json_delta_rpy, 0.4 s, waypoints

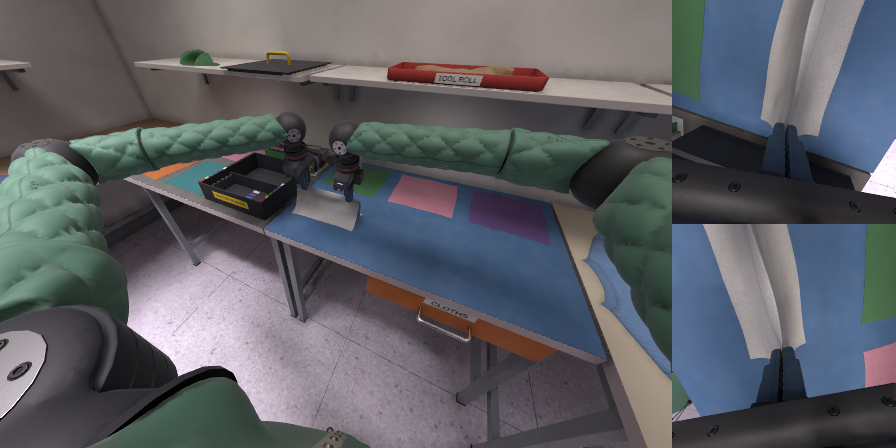R 714 249 858, 20 -1 -98, 98 -2 20, 2. L 718 418 859, 20 -1 -98, -98 2 -20, 2. Base. Camera 140 40 1273, 69 31 -66, 41 -91 0

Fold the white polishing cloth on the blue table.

{"right": {"position": {"x": 5.8, "y": 0.1, "z": 32.3}, "rotation": {"roll": -0.5, "pitch": -7.8, "yaw": 0.1}, "grip": 0.03}, "left": {"position": {"x": 6.5, "y": -0.1, "z": 31.8}, "rotation": {"roll": -0.2, "pitch": -8.2, "yaw": 0.0}, "grip": 0.00}}
